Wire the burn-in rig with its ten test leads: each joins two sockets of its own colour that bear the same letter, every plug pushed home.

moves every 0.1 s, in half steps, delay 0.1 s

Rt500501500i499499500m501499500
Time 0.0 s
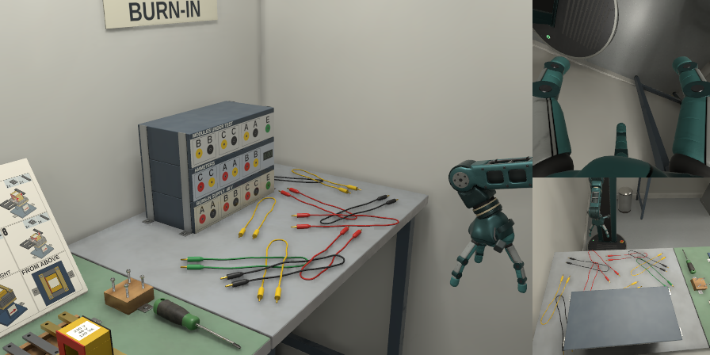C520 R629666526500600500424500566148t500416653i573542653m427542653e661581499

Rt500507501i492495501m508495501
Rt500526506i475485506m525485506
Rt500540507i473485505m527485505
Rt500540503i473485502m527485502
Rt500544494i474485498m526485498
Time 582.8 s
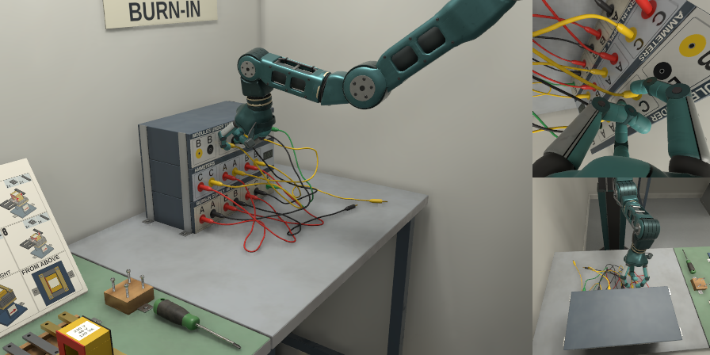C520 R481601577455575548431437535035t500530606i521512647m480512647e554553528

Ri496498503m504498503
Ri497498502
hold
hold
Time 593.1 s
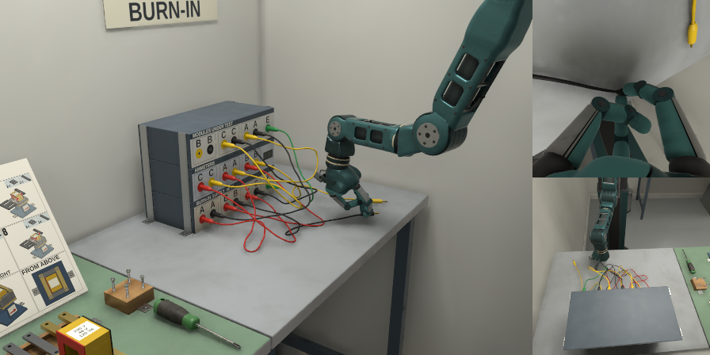C520 R564646574552585510584447515019t500530606i511506650m490506650e592578523

R506474481500464496500
R504478482501464497500
R502482481501464497500
R502486481500464496500
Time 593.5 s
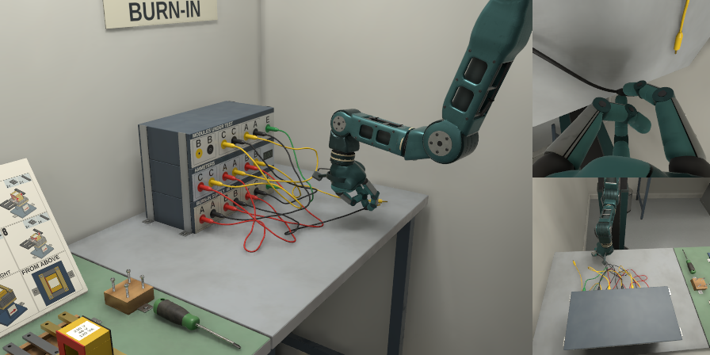C520 R565640570549583525575445537019t500529606i511506650m490506650e596580517

R501488479501464497500
R500490478501464497500
R500490478501464497500
R499490480502464499500
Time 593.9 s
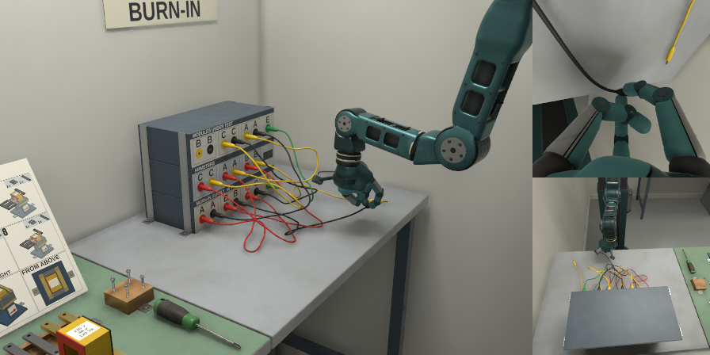C520 R565637566542582539560443556019t500530606i511506650m490506650e601582511

R498490479502464499500
R498490479501464497500
R496488479503464496500
R496488479504464498500
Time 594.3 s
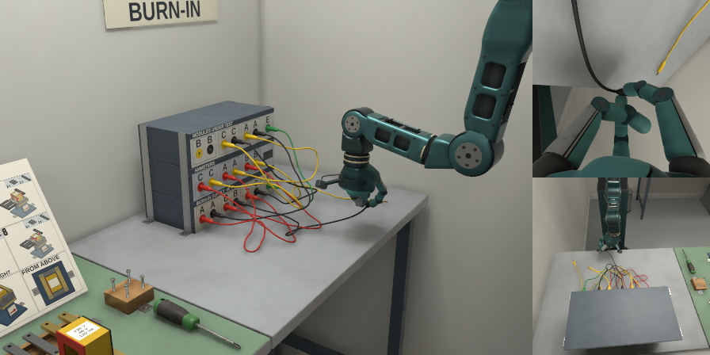C520 R564635562530581550542441569019t500529606i511506650m490506650e606583506

R496490478504464498500
R493490477504464498500
R490488476504464498500
R490490476504464498500
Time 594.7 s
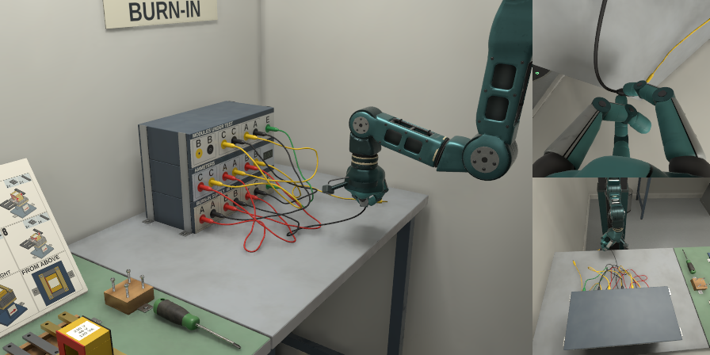C520 R562632557516579559521439576019t500530606i511506650m490506650e611584501

R488490477506466499500
R487490475506466499500
R486490476506464499500
R486490476505464502500
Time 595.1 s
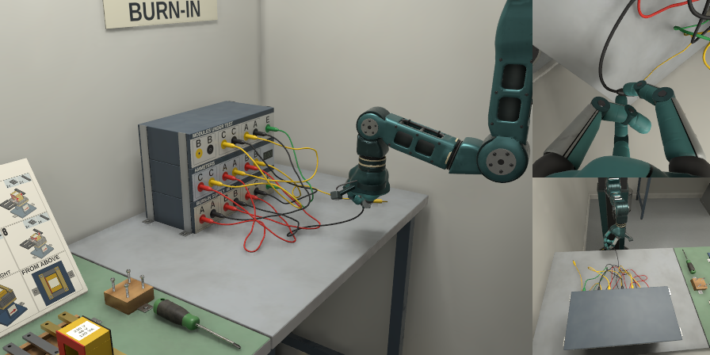C520 R559630552500576565499435576019t500530606i511506650m490506650e617584498

R485490474505464502500
R483488475507464501500
R484486477507464501500
R483486479506464504500
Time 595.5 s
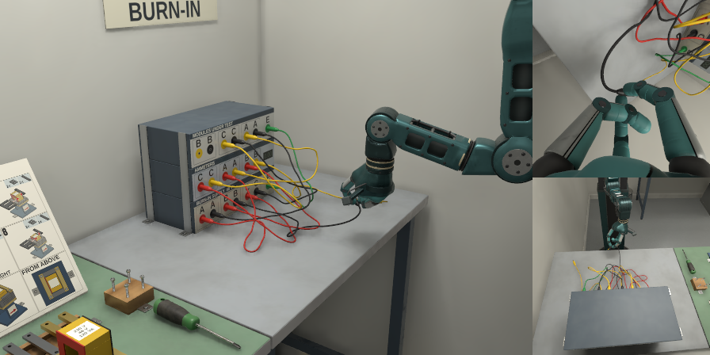C520 R555627546481573566479432570019t500529606i511506650m490506650e622583496

R479488481506464504500
R477488480507466505500
R474486484505466506500
R470486486505464506500
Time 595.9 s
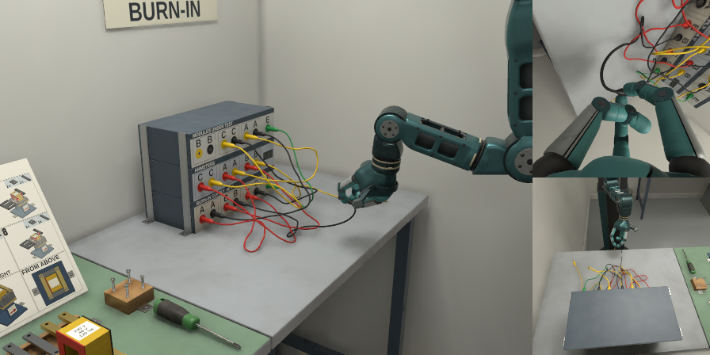C520 R550624542461569561464427559019t500530606i511506650m490506650e627582495

R467486488506464508500
R462484488505464511500
R457482490504464512500
R452480493504466512500
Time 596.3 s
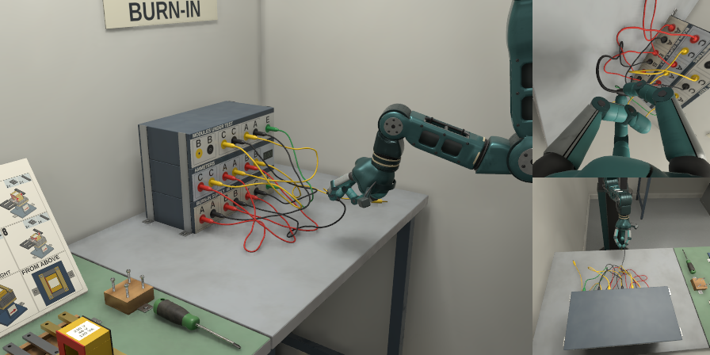C520 R541621539441563550455423544019t500529606i511506650m490506650e628582494

R446476496502466513500
R437470500501468515500
R430464504499470516500
R426462508497472517500
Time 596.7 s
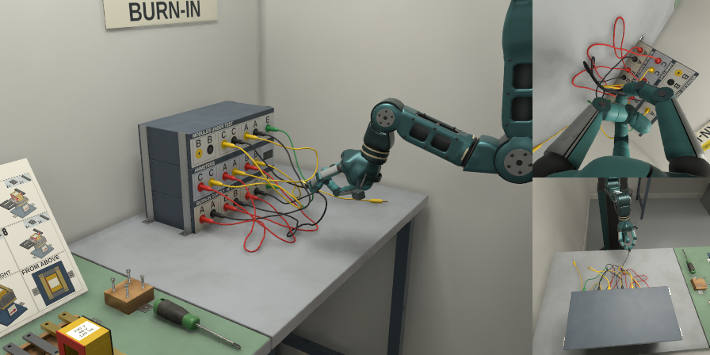C520 R528615537424555534454417532019t500530606i511506650m490506650e623583495

R422460514497476517500
R420458520496482513500
R426460522494488510500
R455474513
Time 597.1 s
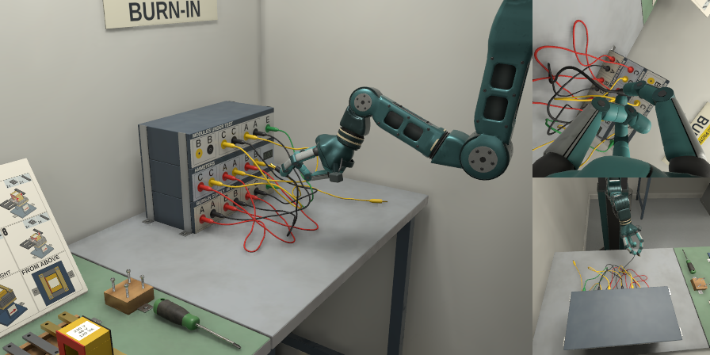C520 R511605540414547519459413527019t500530606i511506650m490506650e610584502

R487492504
R500498500498500501500
hold
R502500499
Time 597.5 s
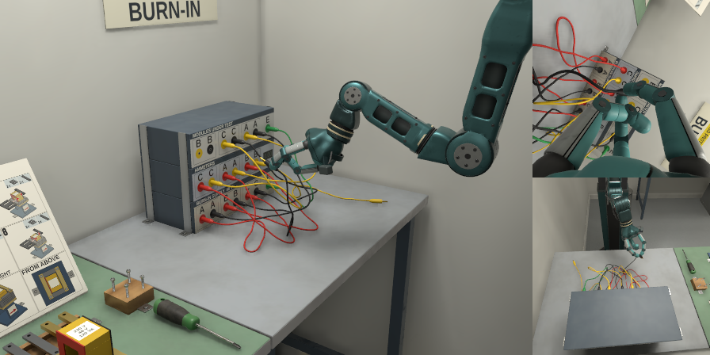C520 R507603542413546517459413528019t500529606i511506650m490506650e604583505

hold
hold
hold
R500502500
